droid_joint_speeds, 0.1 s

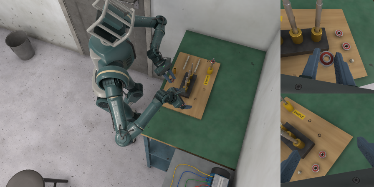R joints 24 68 -15 131 -114 70 21, 452 -258 199, 63 30 -72, 44 -90 0, 110. L joints 63 21 -85 127 24 -75 -118, 389 -78 125, 57 -51 -65, -68 -74 -1, 28. Torso joints 420. Base. Camera 291 -1004 1601, -6 49 -87, 100 2 -6

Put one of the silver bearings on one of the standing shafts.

[0.00, 0.00, 0.00, 0.00, 0.00, 0.00, 0.00, 0.00, 0.38, 0.41, 0.36, 0.01, 0.73, 0.21, -0.35, 1.00, 0.000, 0.000, 0.000, 0.00]
